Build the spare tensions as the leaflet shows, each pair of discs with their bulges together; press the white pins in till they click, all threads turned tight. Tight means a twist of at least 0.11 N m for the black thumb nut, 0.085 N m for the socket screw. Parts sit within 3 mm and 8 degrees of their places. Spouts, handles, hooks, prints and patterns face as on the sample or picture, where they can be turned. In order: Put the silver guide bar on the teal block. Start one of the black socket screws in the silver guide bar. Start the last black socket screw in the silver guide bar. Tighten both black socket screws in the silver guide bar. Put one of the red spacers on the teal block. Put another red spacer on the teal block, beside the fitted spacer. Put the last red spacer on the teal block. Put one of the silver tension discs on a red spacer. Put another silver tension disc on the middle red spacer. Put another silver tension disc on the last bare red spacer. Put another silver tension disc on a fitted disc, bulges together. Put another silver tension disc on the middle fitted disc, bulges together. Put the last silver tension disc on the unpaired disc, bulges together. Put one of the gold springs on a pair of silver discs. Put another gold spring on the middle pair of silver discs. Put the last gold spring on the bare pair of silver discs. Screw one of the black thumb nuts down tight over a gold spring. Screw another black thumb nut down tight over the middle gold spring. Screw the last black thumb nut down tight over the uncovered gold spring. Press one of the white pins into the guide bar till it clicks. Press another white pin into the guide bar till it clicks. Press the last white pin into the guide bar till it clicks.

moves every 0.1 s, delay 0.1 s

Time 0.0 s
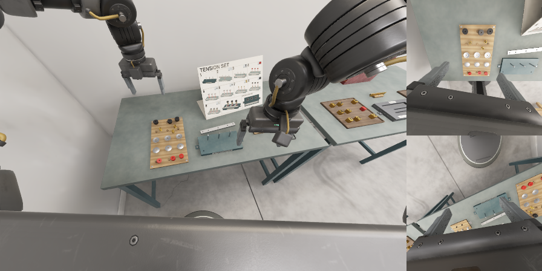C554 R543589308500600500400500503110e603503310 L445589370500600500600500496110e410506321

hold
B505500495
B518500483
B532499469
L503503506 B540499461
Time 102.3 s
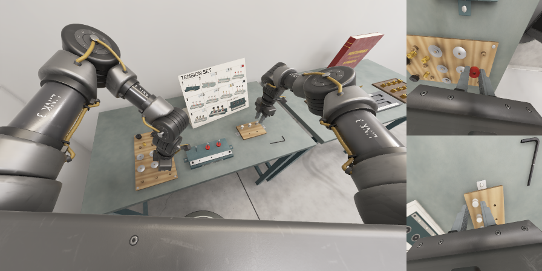C554 R583651388500600500530500405029e586558329 L459645316473596500514504401022e437539335

L544491531501494489500
L544491531501494489500
L543491531501494490500e505496500
L541492530501495490500e510497499
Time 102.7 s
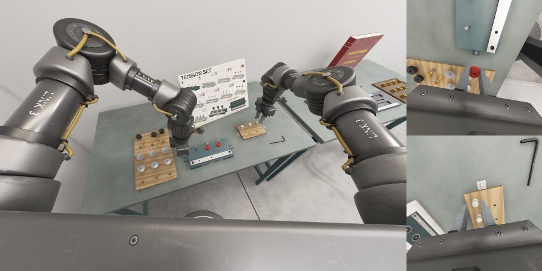C554 R583651388500600500530500405029e586558329 L477642329488599500522502403022e436537335

L539492528501495491500
L530497521501496493500
L517503512500498496500
L506509504500499498500
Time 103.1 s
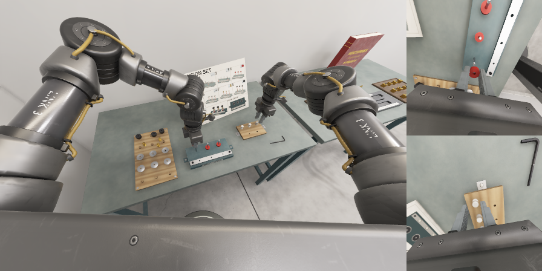C554 R583651388500600500530500405029e586558329 L492639340499600500529500404022e440536335

L500510501
L499507500
L500503500
hold
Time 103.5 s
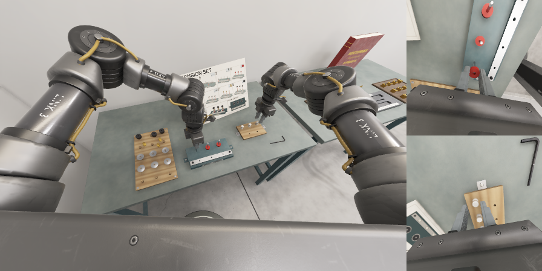C554 R583650388500600500530500405029e586558329 L492643340500600500529500404022e441539335

L500500499
hold
L499501500
L499504500
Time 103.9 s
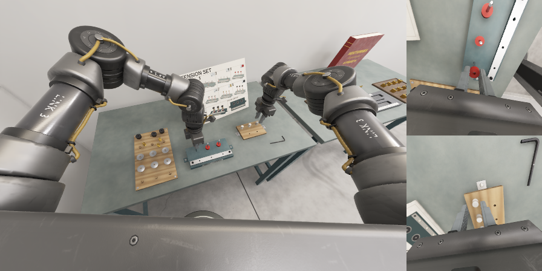C554 R583651388500600500530500405029e586558329 L492643340500600500529500404022e441540335

L499506499
L499507499
L500508500
L500509500
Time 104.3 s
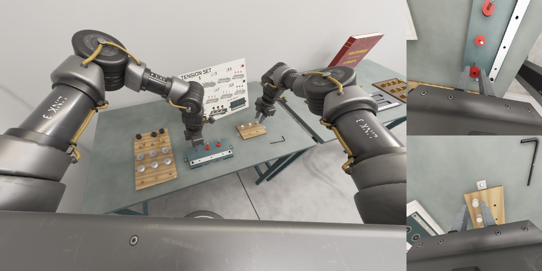C554 R583651388500600500530500405029e586558329 L492646340500600500529500404022e441541336

L500508500
hold
hold
hold
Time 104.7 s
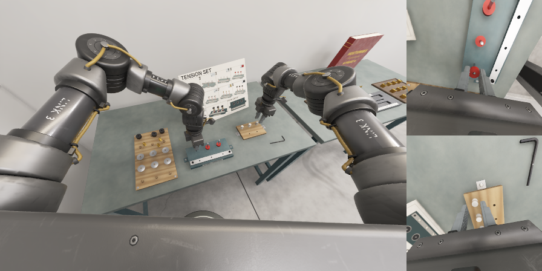C554 R583650388500600500530500405029e586558330 L492647341500600500529500404022e442543336

L499505498
L499505497
hold
L500504500
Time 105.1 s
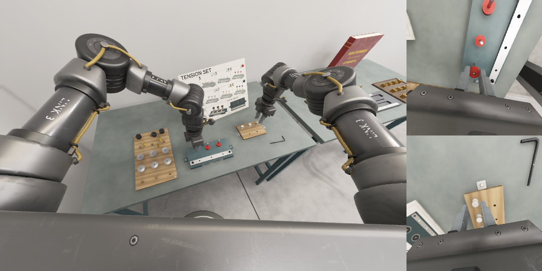C554 R583651388500600500530500405029e586558329 L492648340500600500529500404022e441543336

hold
L500499500
hold
hold
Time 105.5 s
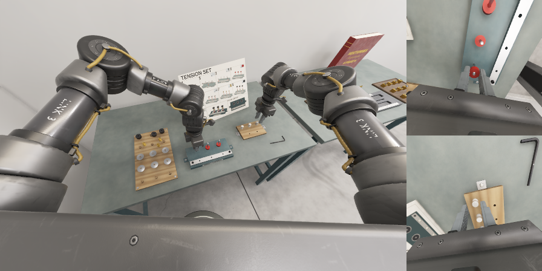C554 R583650388500600500530500405029e586558329 L492648340500600500529500404022e442544336

L500510500
L500520500
L500524500
L500519500e504512501
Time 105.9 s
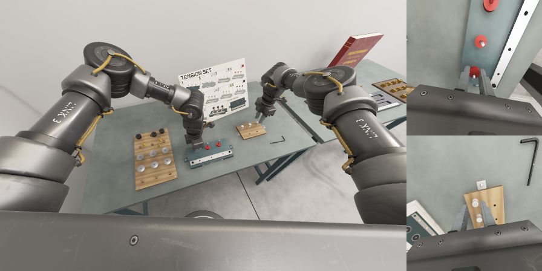C554 R583650388500600500530500405029e586558329 L492654340500600500529500404022e442547336

L500511499
hold
L500501500
hold
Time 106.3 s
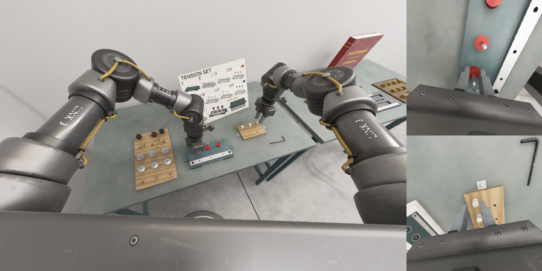C554 R583651388500600500530500405029e586558329 L492658340500600500529500404022e443551336

L499501500500500500528
hold
hold
hold
hold
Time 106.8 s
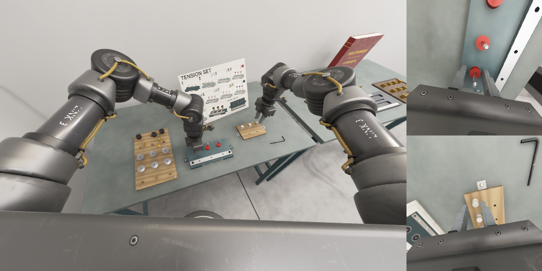C554 R583651388500600500530500405029e586558329 L492658340500600500529500404044e443551336

hold
L499499498
L494492496
L485484495
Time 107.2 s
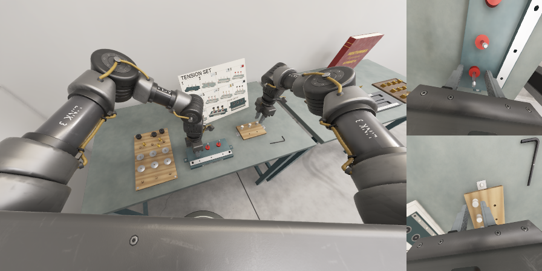C554 R583651388500600500530500405029e586558329 L492657339500600500529500404050e443551336

L470484490
L458489485
L451491482e456488496
L451492482e456488494
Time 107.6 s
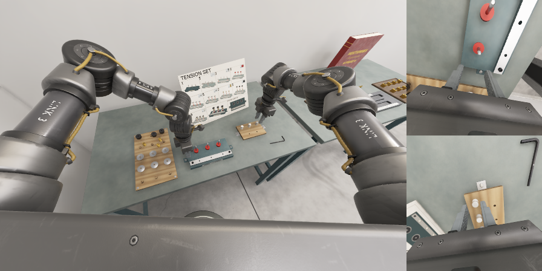C554 R583651388500600500530500405029e586558329 L478652335500600500529500404050e431546336

L452492482e455489492
L456493484e454497490
L468503488e462514491
L483513494e479520495
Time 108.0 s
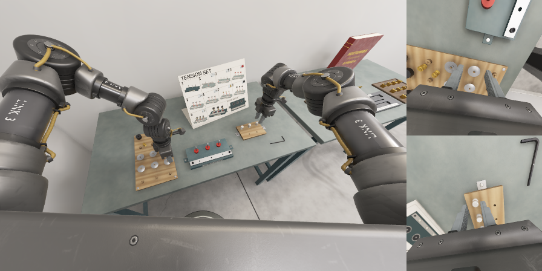C554 R583651388500600500530500405029e586558329 L459649328500600500529500404050e412542333

L494512498e494512499
hold
hold
hold
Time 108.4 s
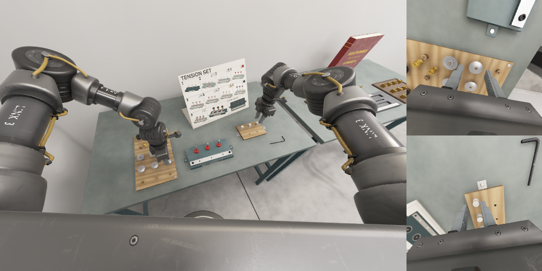C554 R583651388500600500530500405029e586558329 L456653327500600500529500404050e406547331

L499508498
L500516497
L500518497
L501513499
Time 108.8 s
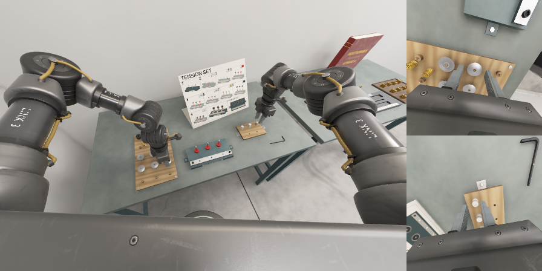C554 R583651388500600500530500405029e586558329 L457657326500600500529500404050e407550332

L500507499
L500502499
L500500500
hold
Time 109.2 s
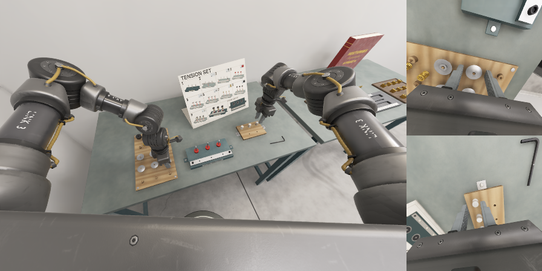C554 R583651388500600500530500405029e586558329 L456659326500600500529500404050e407554332

L500500500500500500460
L500500500500500500460
L500500500500500500460
L500500500500500500463
L501497500
